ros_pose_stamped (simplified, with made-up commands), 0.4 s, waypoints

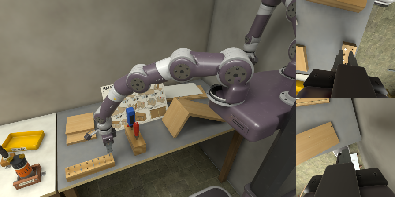R 382 -271 1119, -1 -1 -100, -20 -98 1, 0. L 336 599 902, 0 1 -100, -100 0 0, 20. Base. Camera -338 649 1659, 76 -31 -57, -39 -92 -2
right_pose: {position: {x: 0.3818, y: -0.2715, z: 1.1186}, orientation: {x: 0.995, y: -0.099, z: -0.002, w: 0.004}}
right_gripper: {position: 0.0000}
left_pose: {position: {x: 0.3359, y: 0.5995, z: 0.9022}, orientation: {x: -0.706, y: 0.709, z: 0.002, w: 0.003}}
left_gripper: {position: 0.0200}
base: {forward: 0.0000, left: 0.0000, turn_left: 0.000}

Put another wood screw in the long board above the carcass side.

right_pose: {position: {x: 0.3818, y: -0.2714, z: 1.1186}, orientation: {x: 0.995, y: -0.099, z: -0.002, w: 0.004}}
left_pose: {position: {x: 0.3361, y: 0.5987, z: 0.8524}, orientation: {x: -0.706, y: 0.709, z: 0.002, w: 0.001}}
base: {forward: 0.0001, left: 0.0000, turn_left: 0.000}
